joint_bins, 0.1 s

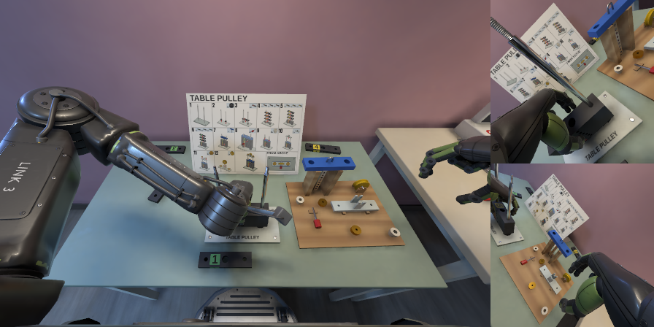R joints 106 109 -79 126 105 -76 -5, 309 -399 282, 1 1 -100, 91 42 1, 53, tips 15 13 124, 23 80 125, 6 81 125, -10 41 66, -22 39 59. L joints 97 17 -112 133 45 -85 115, 344 3 109, 1 0 -100, -99 16 -1, 53, tips 15 -13 124, 24 -81 125, 7 -81 125, -10 -40 63, -21 -39 56. Torso joints 337. Base. Head 0 49. Camera 99 -2 583, 66 0 -75, 0 -100 0

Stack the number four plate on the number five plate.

128 128 128 128 128 128 128 140 128 128 128 128 128 128 128 128 128 128 128 128 128 128 128 128 128 128 128 128 128 128 140 128 128 128 128 128 128 128 128 128 128 128 128 128 128 129 128 128 128 128 128 128
